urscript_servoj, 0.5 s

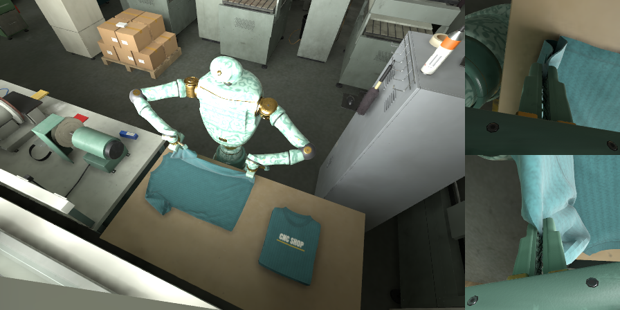R joints 103 51 -115 123 129 -93 6, 316 -217 169, -32 0 -95, 95 -1 -32, 4. L joints 68 64 -96 131 95 -93 8, 282 259 75, -13 1 -99, 99 1 -13, 4. Torso joints 366. Base. Camera 992 391 1283, -55 -21 -81, -38 92 2
servoj([1.7938, 0.8894, -2.0024, 2.1508, 2.2558, -1.6272, 0.1023]) # right
rq_move(247) # right
servoj([1.1892, 1.1224, -1.6802, 2.2883, 1.6577, -1.6307, 0.1481]) # left
rq_move(246) # left
set_torso([0.366])
set_base([0.000, 0.000, 0.0000])

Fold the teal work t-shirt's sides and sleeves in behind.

servoj([1.8313, 0.9800, -2.0230, 2.4122, 2.1314, -1.5940, 0.2783]) # right
rq_move(248) # right
servoj([1.1271, 1.1850, -1.7023, 2.4381, 1.4178, -1.6109, 0.2597]) # left
rq_move(251) # left
